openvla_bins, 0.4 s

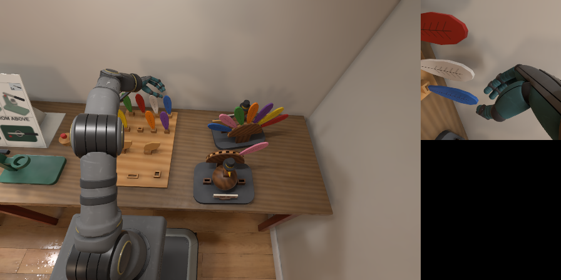R -206 -198 816, 66 41 63, 2 -85 53, 22, tips 13 22 105, 18 57 106, 3 57 106. Base. Camera 770, 6 -53 -85

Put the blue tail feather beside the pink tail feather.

135 143 151 127 128 126 69 128 128 128 128 128 128 128 128 128 128 128 128
